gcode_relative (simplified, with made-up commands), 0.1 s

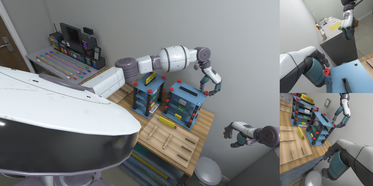R 732 -244 196, 1 0 -100, 67 74 1, 31, tips 22 32 153, 33 84 154, 9 83 154. L 906 13 272, -1 0 -100, -33 94 1, 32, tips 21 -31 153, 34 -83 154, 9 -84 155. Base. Camera 68 -180 890, 54 51 -67, 72 -69 5

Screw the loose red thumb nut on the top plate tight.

T1 G91 G1 X0.0 Y0.0 Z0.0 A0.0 B0.0 C0.0 S30.7
T2 G91 G1 X-0.4 Y-0.5 Z0.1 A0.0 B-0.1 C7.9 S34.8
T2 M100 (thumb) 0.9 -1.2 0.0
